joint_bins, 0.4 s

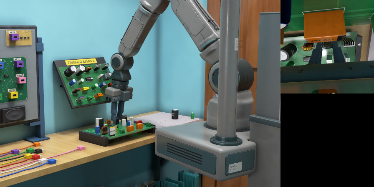R joints -13 34 4 112 -6 26 7, 540 138 48, 13 4 -99, 25 -97 0, 23. Torso joints 509. Base. Camera -937 1014 407, 82 -55 -15, -56 -83 0

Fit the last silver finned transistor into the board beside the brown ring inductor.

128 127 128 128 128 129 128 77 128 128 128 128
